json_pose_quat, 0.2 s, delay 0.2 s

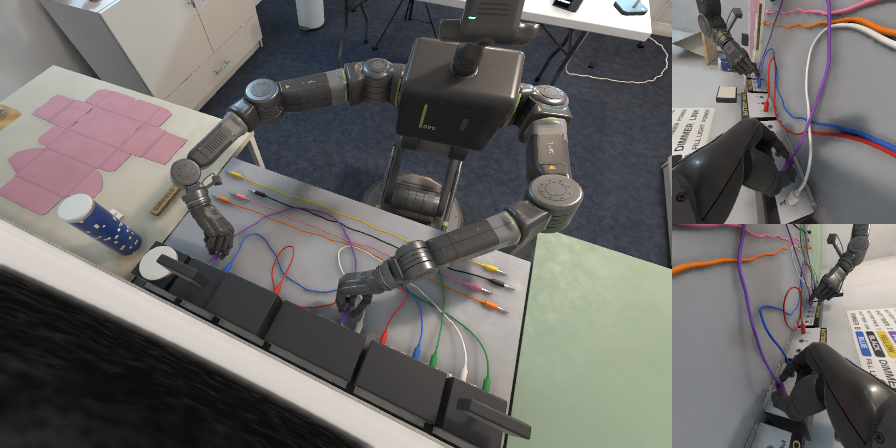R 657 -513 37, 66 -6 -75, 9 100 0, 9, tips 16 31 124, 15 64 126, 7 45 64, -10 42 57, -22 41 51. L 699 -126 39, 65 -8 -76, 12 99 0, 7, tips 16 -31 124, 16 -62 125, 7 -44 66, -10 -42 58, -22 -42 52. Base. Camera 870 -75 789, -46 -18 -87, -31 95 -3
{"right": {"position": [0.657, -0.513, 0.037], "rotation": [0.352, 0.043, 0.935, -0.014], "gripper": 0.009, "thumb": [0.016, 0.031, 0.124], "index": [0.015, 0.064, 0.126], "middle": [0.007, 0.045, 0.064], "ring": [-0.010, 0.042, 0.057], "little": [-0.022, 0.041, 0.051]}, "left": {"position": [0.699, -0.126, 0.039], "rotation": [0.348, 0.054, 0.936, -0.021], "gripper": 0.007, "thumb": [0.016, -0.031, 0.124], "index": [0.016, -0.062, 0.125], "middle": [0.007, -0.044, 0.066], "ring": [-0.010, -0.042, 0.058], "little": [-0.022, -0.042, 0.052]}, "base": [0.000, 0.000, 0.000]}

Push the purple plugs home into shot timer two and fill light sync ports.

{"right": {"position": [0.647, -0.512, 0.035], "rotation": [0.358, 0.050, 0.932, -0.020], "gripper": 0.010, "thumb": [0.015, 0.030, 0.124], "middle": [0.007, 0.044, 0.072], "ring": [-0.010, 0.040, 0.064], "little": [-0.021, 0.039, 0.059]}, "left": {"position": [0.688, -0.124, 0.036], "rotation": [0.355, 0.052, 0.933, -0.019], "index": [0.015, -0.063, 0.125], "middle": [0.006, -0.042, 0.072], "ring": [-0.010, -0.041, 0.062], "little": [-0.021, -0.040, 0.057]}}
